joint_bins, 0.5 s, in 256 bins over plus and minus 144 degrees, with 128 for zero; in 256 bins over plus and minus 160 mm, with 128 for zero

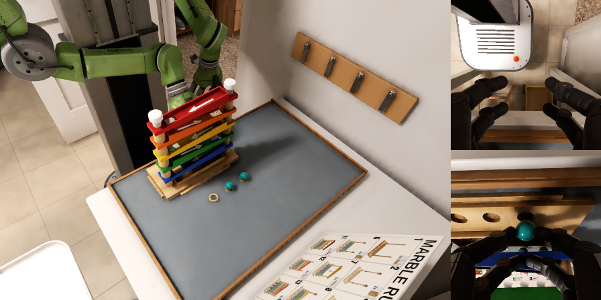R joints -79 -28 29 80 -14 -90 24, 290 53 823, 64 0 -77, 0 100 0, 19, tips 18 -17 146, 18 18 146, -18 6 142, -18 -7 142. L joints -9 -63 31 106 29 -95 -53, 136 186 811, -9 0 -100, 1 100 0, 44, tips 19 30 146, 18 -30 147, -18 -30 146, -18 30 147. Torso joints 830. Base. Camera 752 -263 1446, -48 44 -76, 62 78 6

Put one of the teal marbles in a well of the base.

128 129 127 126 127 130 129 41 128 118 131 126 140 132 128 131 129 128 125 129 128 128 128 128 128 128 128 88 128 128 128 128 128 128 128 128 128 128 128 128 128 128 128 128
